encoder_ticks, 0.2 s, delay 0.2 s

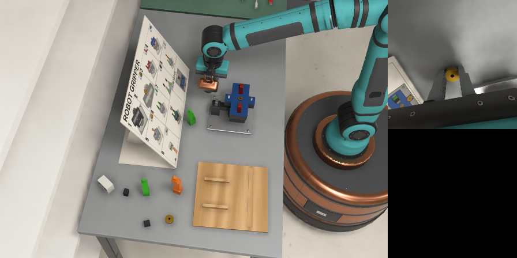R joints 22 3 110 0 67 -82, 622 -224 834, 0 0 -100, -87 50 0, 25. Camera 1012 660 2082, -18 -49 -85, -95 32 2
2296,2084,3296,2050,2809,1117,25

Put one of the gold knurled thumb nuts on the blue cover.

2295,2078,3285,2050,2826,1112,0
